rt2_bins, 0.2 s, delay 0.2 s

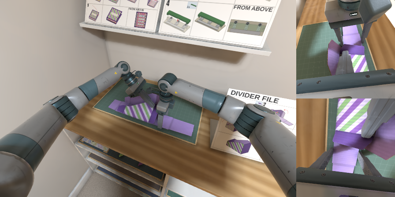R 633 21 22, -1 1 -100, 97 -24 -1, 87. L 688 92 73, -16 -66 -74, -97 24 0, 0. Base. Head 10 43. Camera 138 16 650, 71 13 -69, 18 -98 0

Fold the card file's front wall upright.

0 128 128 128 128 128 128 106 124 137 152 128 128 128 255 128 128 128 128 128
